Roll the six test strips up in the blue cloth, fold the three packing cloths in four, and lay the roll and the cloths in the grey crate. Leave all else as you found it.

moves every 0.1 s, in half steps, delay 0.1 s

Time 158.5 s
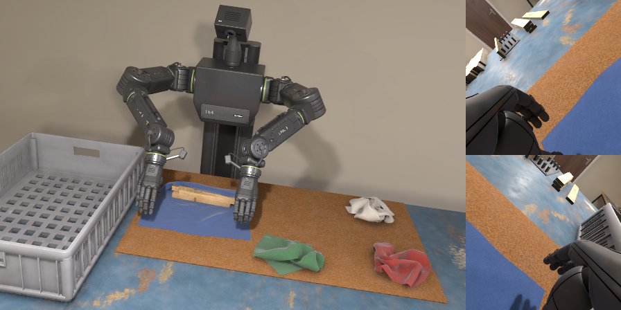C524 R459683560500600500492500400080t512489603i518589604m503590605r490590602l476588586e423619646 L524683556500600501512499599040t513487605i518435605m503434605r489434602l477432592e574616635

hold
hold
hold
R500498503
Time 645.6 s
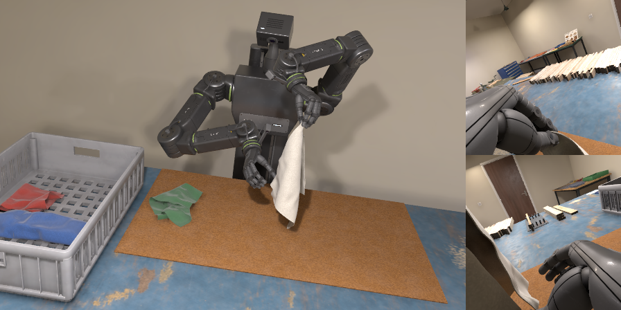C524 R544660575570547447440500420047t513509605i517569605m503569606r490570602l477571592e462667642 L562610567501591458430531564000t515466605i520459605m507458607r489462602l477460592e605569648

R515502489498504499500
R513502489e516496492
hold
R504500498
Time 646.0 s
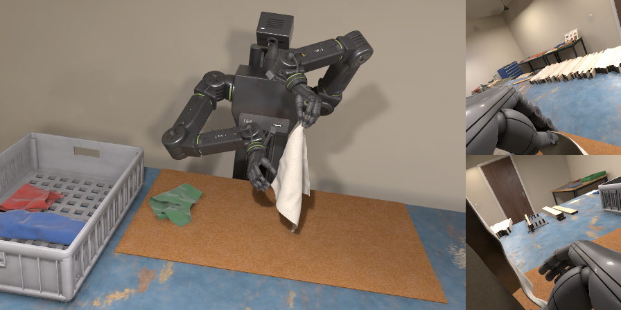C524 R547661572569547445438500422047t513509605i517569605m503569606r490570602l477571592e465667640 L563610567501591458430531564000t515466605i520459605m507458607r489462602l477460592e605569648

hold
hold
hold
hold
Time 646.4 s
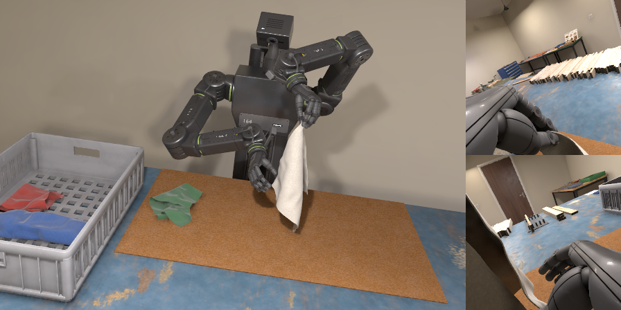C524 R547661572569547445438500422047t513509605i517569605m503569606r490570602l477571592e466667640 L562610567501591458430531564000t515466605i520459605m507458607r489462602l477460592e606569648

hold
hold
hold
hold
